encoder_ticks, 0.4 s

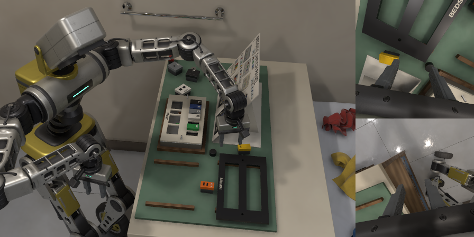R joints 95 55 -94 132 92 -88 -33, 320 -180 131, 0 0 -100, -94 -34 0, 40. L joints 102 37 -115 68 -77 81 -19, 548 293 112, -4 7 -100, -72 -69 -2, 60. Torso joints 401. Base. Camera 1077 -799 1311, -43 61 -67, 81 58 1
3125,2675,980,3554,3094,1043,1673,40,3206,2473,740,2818,1175,2970,1828,60,401,0,0,2048

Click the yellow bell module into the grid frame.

3125,2676,980,3554,3094,1043,1672,40,3122,2347,723,2465,1173,3061,1588,60,401,0,0,2048
